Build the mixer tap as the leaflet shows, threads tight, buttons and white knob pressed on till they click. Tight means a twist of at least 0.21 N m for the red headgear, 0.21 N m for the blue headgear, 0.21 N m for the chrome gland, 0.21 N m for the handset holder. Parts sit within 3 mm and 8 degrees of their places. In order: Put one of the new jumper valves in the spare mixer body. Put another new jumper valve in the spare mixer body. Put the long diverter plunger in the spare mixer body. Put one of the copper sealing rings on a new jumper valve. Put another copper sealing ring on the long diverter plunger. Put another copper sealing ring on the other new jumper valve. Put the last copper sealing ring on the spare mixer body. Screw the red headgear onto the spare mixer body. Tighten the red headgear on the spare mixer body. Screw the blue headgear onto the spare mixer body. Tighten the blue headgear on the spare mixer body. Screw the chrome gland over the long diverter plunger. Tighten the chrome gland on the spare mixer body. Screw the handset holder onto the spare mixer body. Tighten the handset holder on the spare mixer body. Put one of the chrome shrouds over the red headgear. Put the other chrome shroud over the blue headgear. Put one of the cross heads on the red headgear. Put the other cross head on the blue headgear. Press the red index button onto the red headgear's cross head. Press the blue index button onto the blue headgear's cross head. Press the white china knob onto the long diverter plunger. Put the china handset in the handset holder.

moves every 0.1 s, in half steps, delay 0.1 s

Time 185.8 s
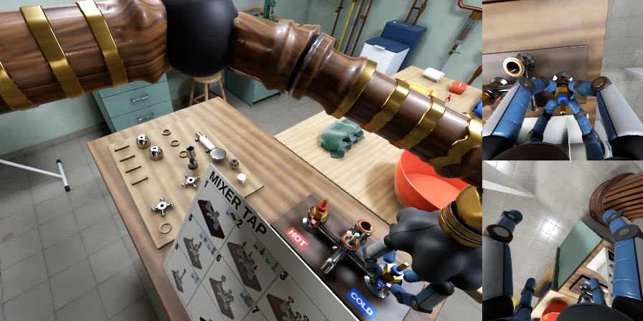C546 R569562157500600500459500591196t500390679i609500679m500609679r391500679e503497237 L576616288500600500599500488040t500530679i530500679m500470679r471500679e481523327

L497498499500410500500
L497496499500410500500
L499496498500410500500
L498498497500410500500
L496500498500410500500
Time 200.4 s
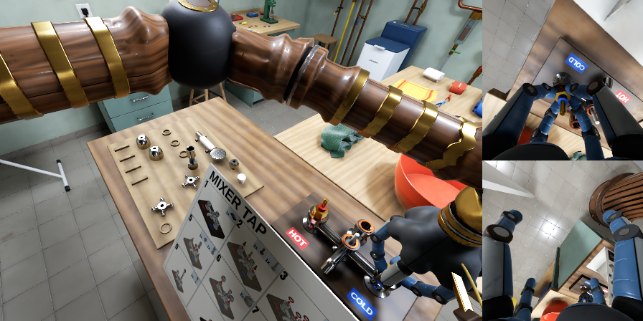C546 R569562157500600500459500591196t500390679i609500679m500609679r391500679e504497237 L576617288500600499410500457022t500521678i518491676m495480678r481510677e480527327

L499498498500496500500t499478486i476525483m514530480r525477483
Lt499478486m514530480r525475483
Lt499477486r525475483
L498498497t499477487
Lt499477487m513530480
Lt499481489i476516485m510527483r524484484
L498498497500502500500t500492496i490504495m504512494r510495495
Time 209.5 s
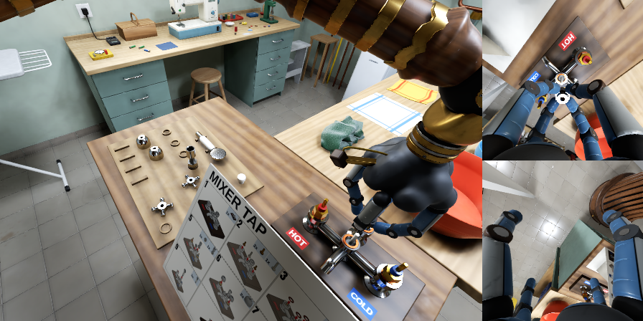C546 R569562157500600500459500591196t500390679i609500679m500609679r391500679e503497237 L562597306499600500435499576025t500521678i521501679m500477678r478500678e466499338

L497524499
L496510498
hold
L499498498500500500500
hold
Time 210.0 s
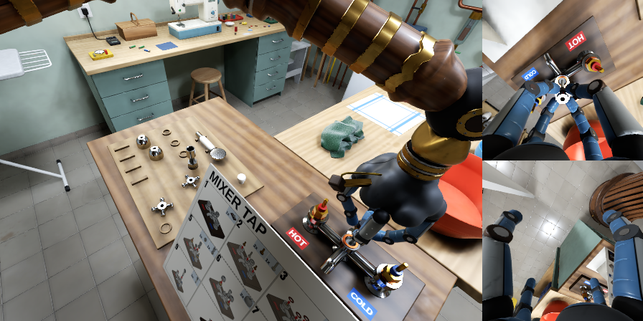C546 R569562157500600500459500591196t500390679i609500679m500609679r391500679e503497237 L562604306500600500425500566025t500521678i521501679m500477678r478500678e467501338

hold
L496502498
L496506498
L498508497
L498508497
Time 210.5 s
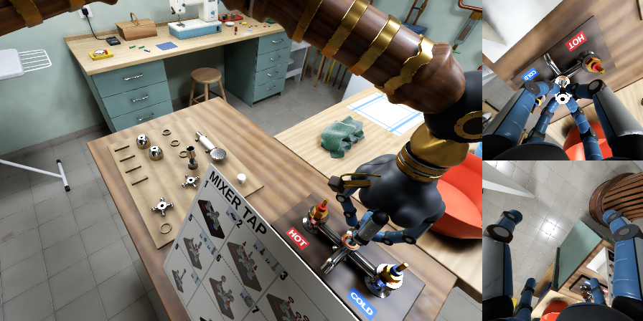C546 R569562157500600500459500591196t500390679i609500679m500609679r391500679e503497237 L562605306500600500425500566025t500521678i521501679m500477678r478500678e467502338

L496510498
L496508498
L499508498
L499508498i482497490m501518490r513502493
L498508497
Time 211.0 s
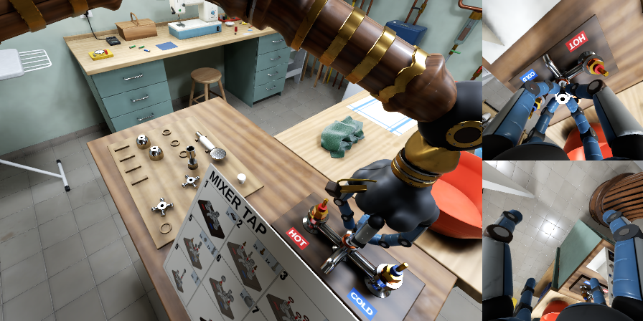C546 R569562157500600500459500591196t500390679i609500679m500609679r391500679e503497237 L562608306500600500425500566025t500521678i521501679m500477678r478500678e468504338

L498508497
L496510498
L497508499
L499508498
L499508498
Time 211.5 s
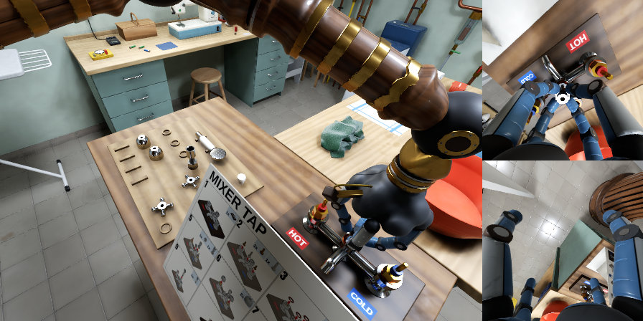C546 R569562157500600500459500591196t500390679i609500679m500609679r391500679e503497237 L562611306500600500425500566025t500521678i521500679m499477678r477500678e468505338

L499508498
L499508498
L496510498
L496508498
L499508498
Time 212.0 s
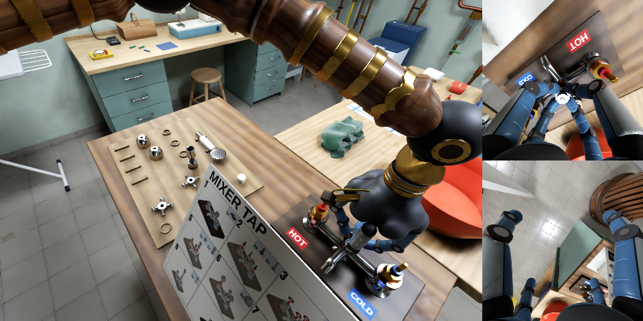C546 R569562157500600500459500591196t500390679i609500679m500609679r391500679e503497237 L562614305500600500425500566025t500521678i521500679m499477678r477500678e469507338

L499506498
L499504498
Lt499489494m502518490r512501494
hold
hold
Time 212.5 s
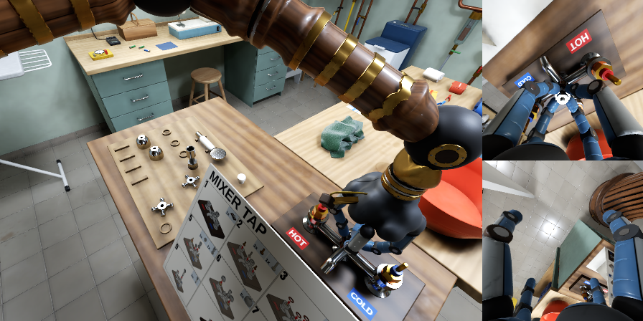C546 R569562157500600500459500591196t500390679i609500679m500609679r391500679e503497237 L562615305500600500425500566025t500521678i521500679m499477678r477500678e469508337

L499502498500516500500t499489494r511501495
L499502498500536500500t499490495i483497491m503517491r510501496
L499502498498560501500t499490495i484497491m503516492r509501496
L499502498498582501500t499491496i485497492
L499502498499592498500t499491496m503515492
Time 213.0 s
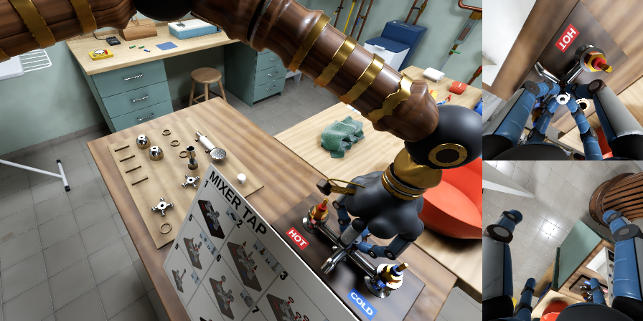C546 R569562157500600500459500591196t500390679i609500679m500609679r391500679e504497237 L562615306500600500446500584025t500521678i521500679m499477678r477500678e469509338

L498502497499594498500t499491496
L498502497500594500500t499491495
L498504497500594500500t499491495i486497492
L498502497500592500500t499491495
L496502498500592500500
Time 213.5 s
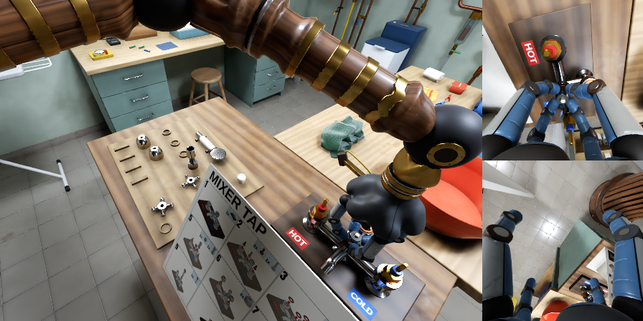C546 R569562157500600500459500591196t500390679i609500679m500609679r391500679e504497237 L562616306500600500540500592025t500521678i521500678m499477678r477500678e468513340

L496502498500594500500t499491496
L496502498500594500500t499491496
L495502496500592500500t499491496
L495502496500592500500t499491495r509500496
L496502498501594502500t499491495
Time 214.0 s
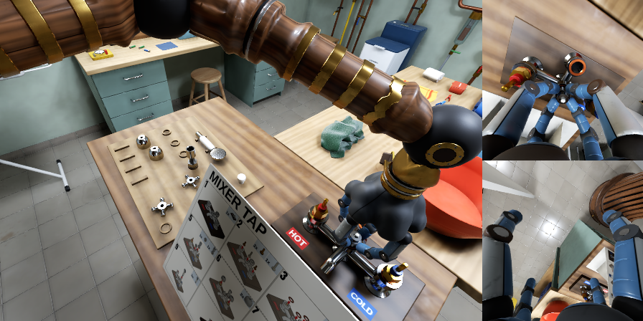C546 R569562157500600500459500591196t500390679i609500679m500609679r391500679e504497237 L562616306501600500596499526025t500522678i521500678m499477678r477500678e467516341

L496502498501594502500t499491495
L495502496500594500500t499491496
L495502499500594500500t499491496
L495502499501592502500t499491495
L495502499501592502500t499491495
